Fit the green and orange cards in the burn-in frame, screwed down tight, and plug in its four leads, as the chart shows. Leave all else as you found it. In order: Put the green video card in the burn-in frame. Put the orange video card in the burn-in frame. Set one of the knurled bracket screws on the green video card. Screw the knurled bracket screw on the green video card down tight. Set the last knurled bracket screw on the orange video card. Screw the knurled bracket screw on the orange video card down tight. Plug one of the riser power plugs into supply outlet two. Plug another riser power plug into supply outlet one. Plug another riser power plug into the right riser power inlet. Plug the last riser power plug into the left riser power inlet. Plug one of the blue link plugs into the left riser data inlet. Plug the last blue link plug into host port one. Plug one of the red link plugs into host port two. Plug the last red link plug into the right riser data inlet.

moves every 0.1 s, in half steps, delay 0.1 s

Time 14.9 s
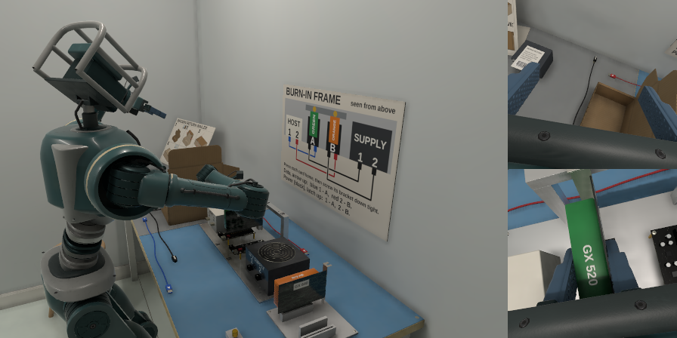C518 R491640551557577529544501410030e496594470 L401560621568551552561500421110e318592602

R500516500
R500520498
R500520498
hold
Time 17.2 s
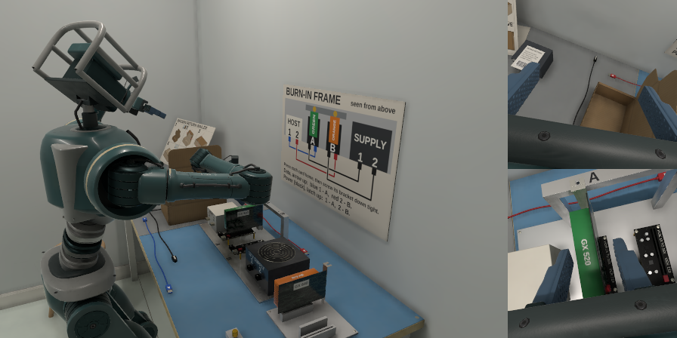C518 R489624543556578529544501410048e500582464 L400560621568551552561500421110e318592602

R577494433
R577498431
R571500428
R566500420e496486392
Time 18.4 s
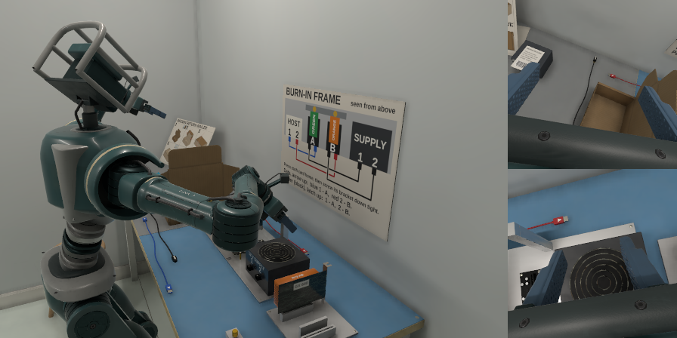C518 R526623487557577529545501410059e486576397 L401560621568551552561500421110e318592602

R515510400
R507512401500498500500
R503512401
R501514399
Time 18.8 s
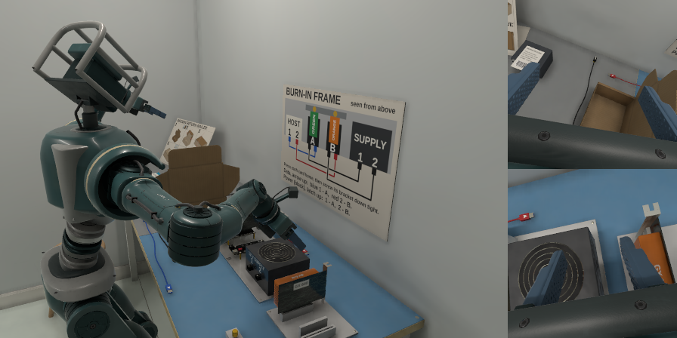C518 R528625465557577530545500411059e468572381 L401560621568551552561500421110e318592602

R500512411e423486456
R501510432
R501506458
R500504482
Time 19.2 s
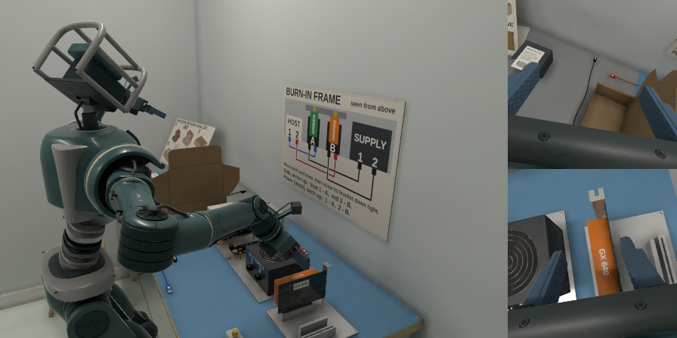C518 R528627450557576530546500411059e455569374 L401560621568551552561500421110e318592602

hold
R500500500
hold
R504514502
R509540505500502500500
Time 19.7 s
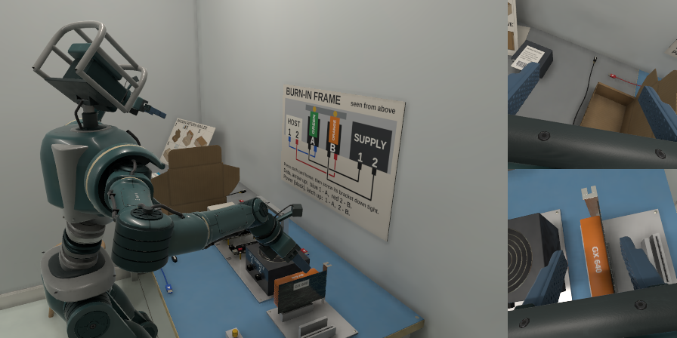C518 R528629450557576529545500411059e455569374 L401560621568551552561500421110e318592602

R511556507500502500491
R511558505
R506552501
R502542500
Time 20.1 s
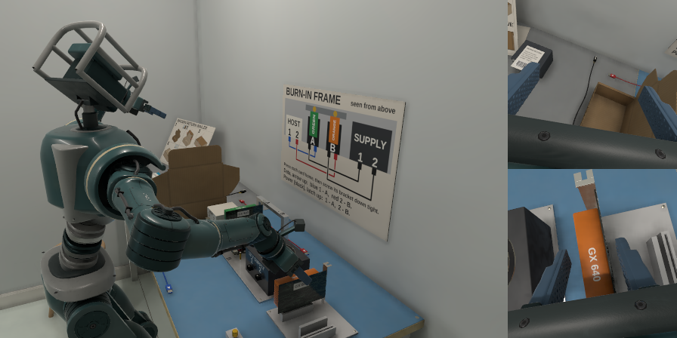C518 R530641451557577529545500410050e461571377 L401560621568551552561500421110e318592602

R500526500
R500510500
hold
hold
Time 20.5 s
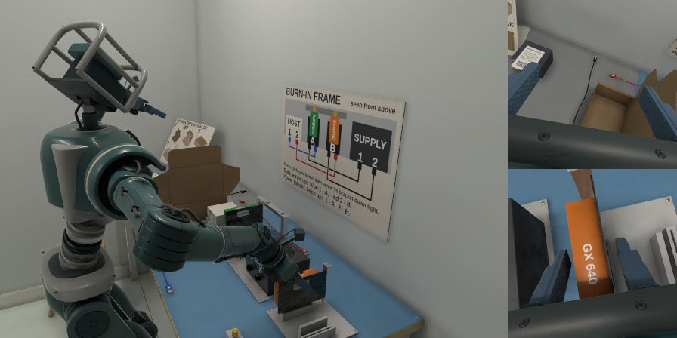C518 R531644451558577529545500410050e462571377 L401560621568551552561500421110e318592602

R500500500500502500460
R500500500500502500460
R500500500500500500460
R500500500500498500460
hold
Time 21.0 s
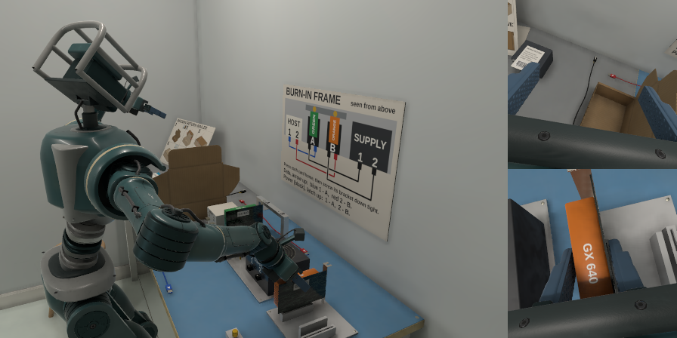C518 R531644451558576529544500410030e462571377 L401560621568551552561500421110e318592602

hold
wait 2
R500492500
R500480500
R500452502
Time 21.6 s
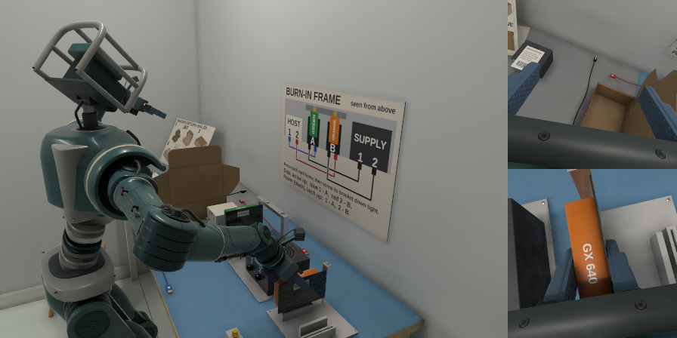C518 R530643451557577529544500410030e462571377 L401560621568551552561500421110e318592602

R498430504
R492418521
R484418538
R476424557
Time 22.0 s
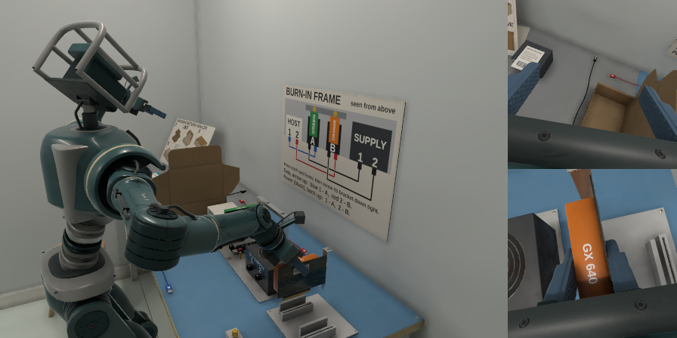C518 R529628454557577529544500410030e459570376 L401560621568551553561500421110e318592602

R471432570
R468438576
R466446580
R463458586
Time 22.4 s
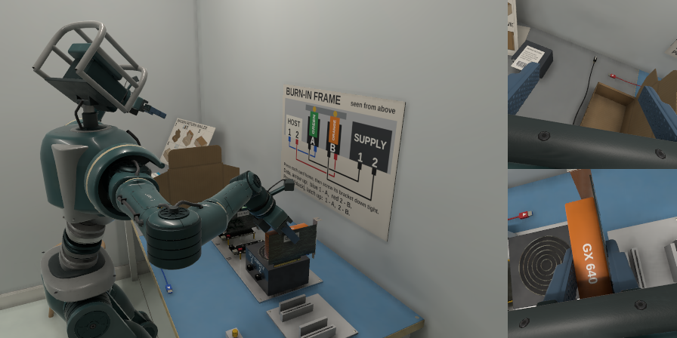C518 R523614469557577529544500410030e471572383 L401560621568551553561500421110e318592602

R463472588
R462484591500500498500e584502585
R460494595e581500600
R460506593e572500605
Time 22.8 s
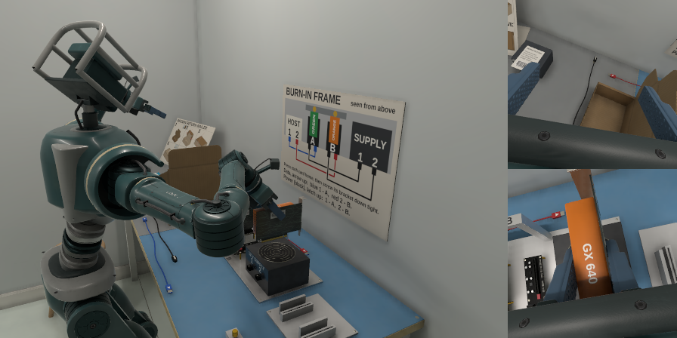C518 R514609488558576528544500410030e489573401 L401560621568551553561500421110e318592602

R460518591
R461528587
R462540581
R464550576
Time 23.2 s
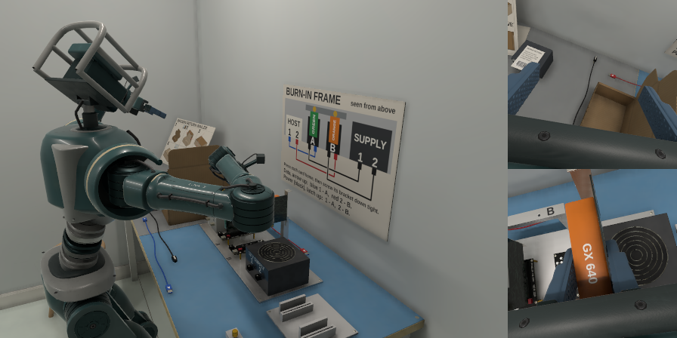C518 R506614508558577528544500410030e500577425 L401560621568551553561500421110e318592602

R468556572
R475562563
R484560552e501528562
R494548533
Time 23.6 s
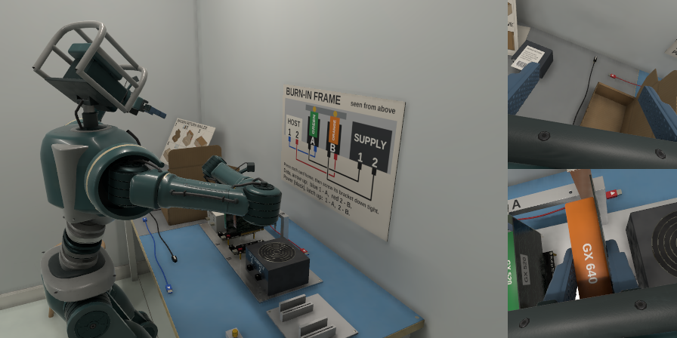C518 R500627523558577528544500410030e502584442 L401560621568551553561500421110e318592602

R502532514
R502516502
hold
hold
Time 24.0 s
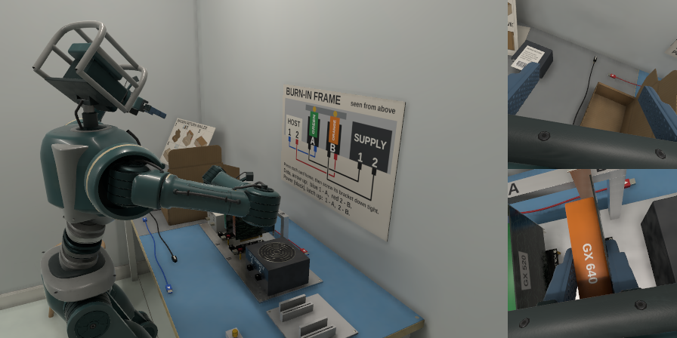C518 R500633526558577529544500410030e502586444 L401560621568551552561500421110e318592602

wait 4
R500498498
hold
hold
hold
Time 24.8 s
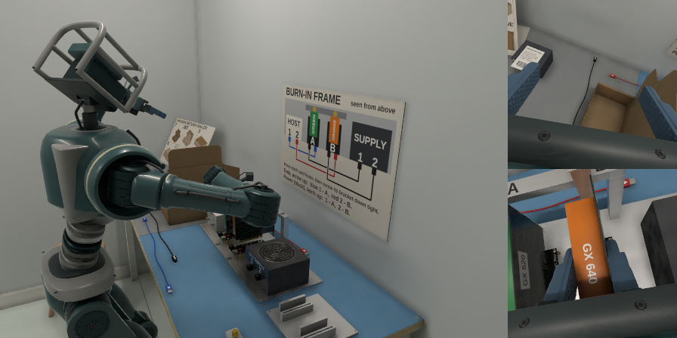C518 R500633526557577529544500410030e502586444 L401560621568551552561500421110e318592602

R505506506
R511514509502502500500
R511516507
R506514503
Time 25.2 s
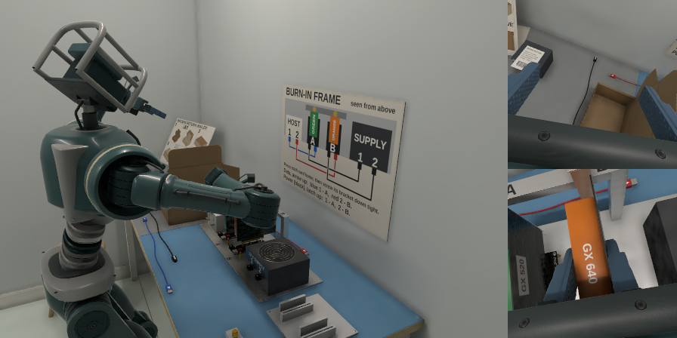C518 R502636527558576529543501410030e502588444 L401560621568551552561500421110e318592602

R502510502
R500506502
R500506500
R500508500
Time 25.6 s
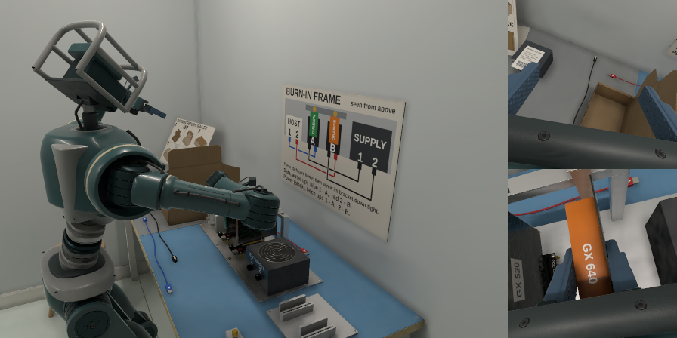C518 R502638528558576529544501410030e501589444 L401560621568551552561500421110e318592602

R500508498
R498508500
R498506500
R500504500
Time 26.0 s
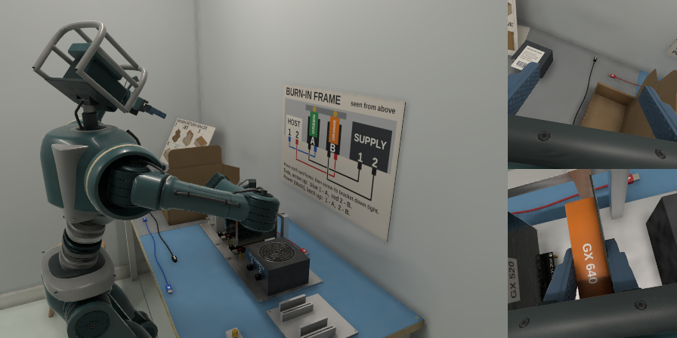C518 R502640528558576529544501410030e501590444 L401560621568551552561500421110e318592602

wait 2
R500506500
R498510500
R498516500
R500520500
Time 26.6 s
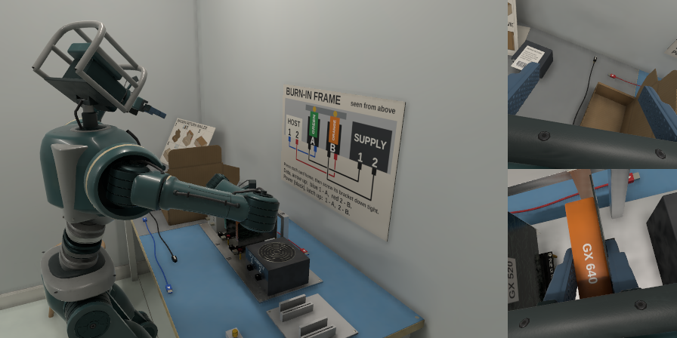C518 R502640528558576529544501410030e501590444 L400560620568551552561500421110e318592602

hold
hold
R498510500
R498504500
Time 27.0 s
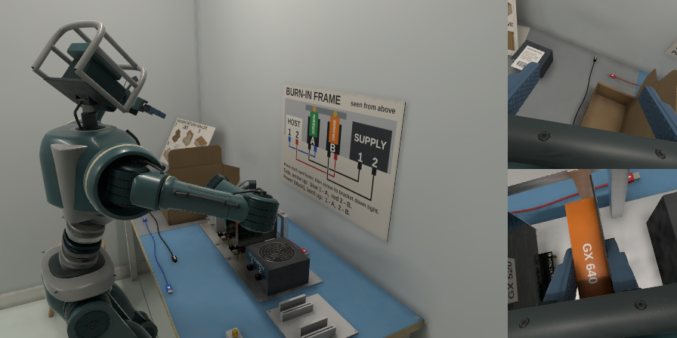C518 R502641528558576529544501410030e501590444 L400560620568551553561500421110e318592602

R498496500
R498492500
R498490500
hold
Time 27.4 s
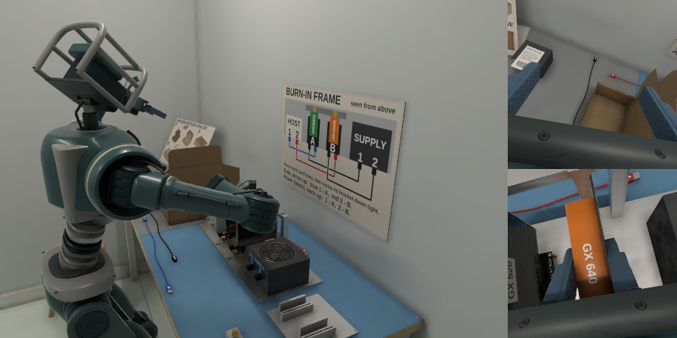C518 R502641528558576529544501410030e501590444 L401560621568551552561500421110e318592602

hold
R498492500500500500515
hold
hold
hold
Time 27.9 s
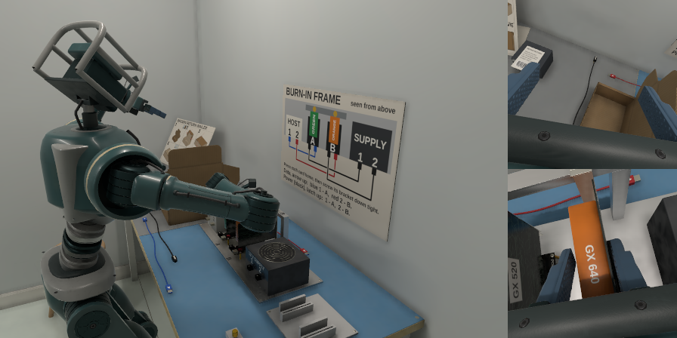C518 R502639528558576529544501410045e501590444 L400560621568551552561500421110e318592602

R498496496
R489486493
R477464492
R467436492e505468511
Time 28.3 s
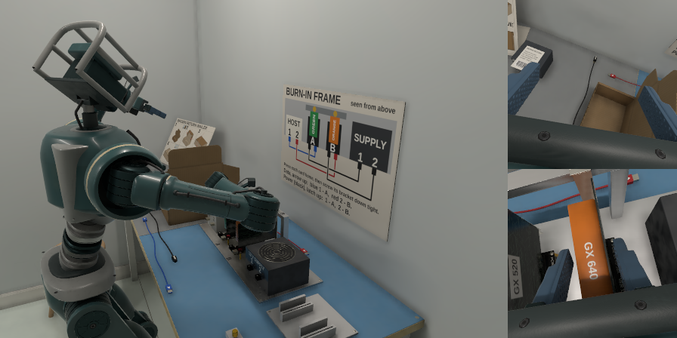C518 R500637527558576529544501410045e501588444 L401560621568551552561500421110e318592602

R475428473498502502500
R500444444495502509500
R523468419492504515500
R540484403492504517500
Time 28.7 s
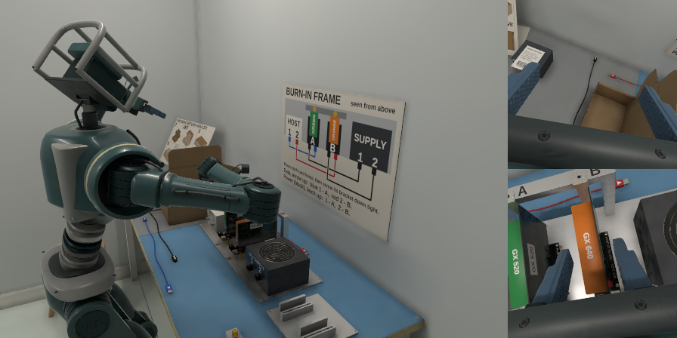C518 R497624518555579527543501410045e502581434 L401561621568551552561500421110e318592602

R537496395492504519500
R529500392492506519500
R514500390490506519484
R502502389490504519500
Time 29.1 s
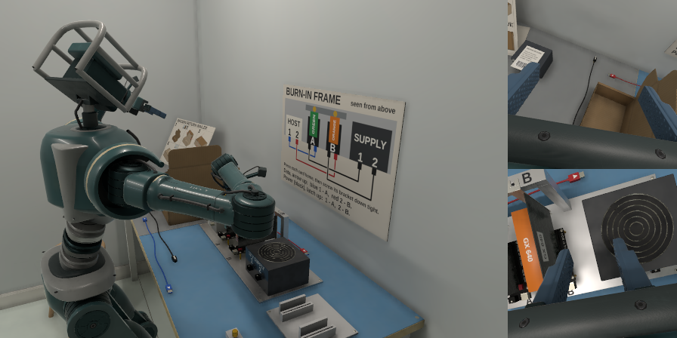C518 R504623495544588520539501408045e493577408 L401560621568551552561500421110e318592602

R496504388492504519500
R494504386492506519500
R488510389492506519500
R480524393492504519500
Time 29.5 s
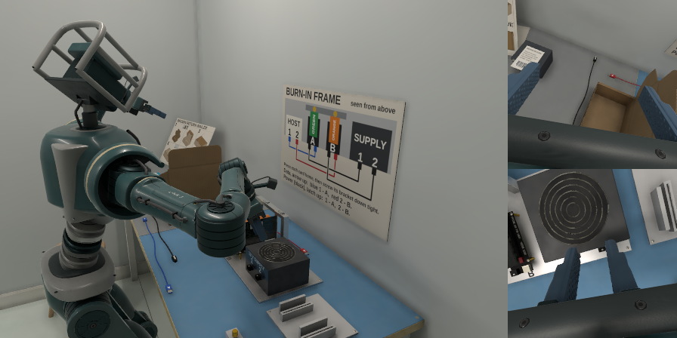C518 R503623471532594513536501407029e476573387 L401560621568551552561500421110e318592602

R475538398492504519500e415486437
R470550407492506519500e420490448
R466558413492506519500
R462562414492504519500
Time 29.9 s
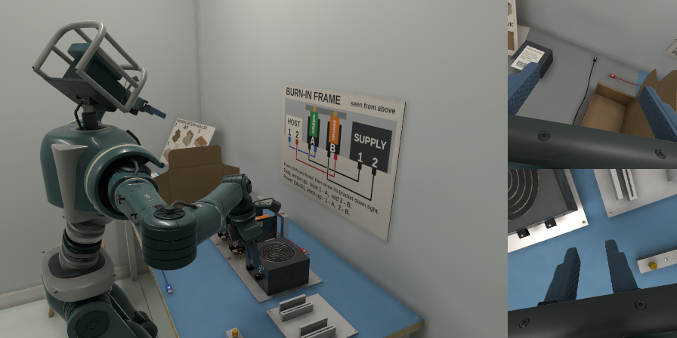C518 R497633449518598507532501405029e458570375 L401560621568551552561500421110e318592602

R463562416494504519500
R463562416494504519500
R466554425494504517500
R474542443495504513500e473490493
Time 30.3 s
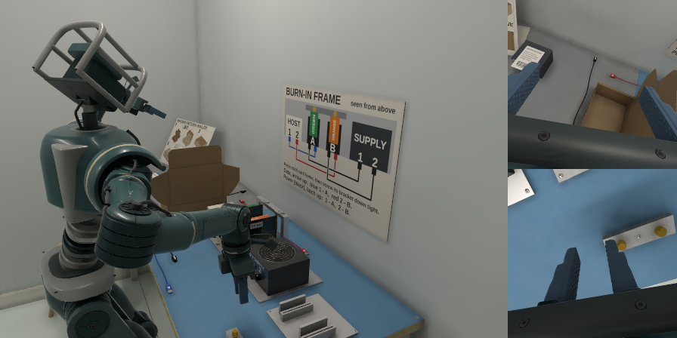C518 R489646431505600502530501404029e447565371 L401560621568551552561500421110e318592602

R484526464497502506500e483496496
R494510485498500502500e494498499
hold
hold
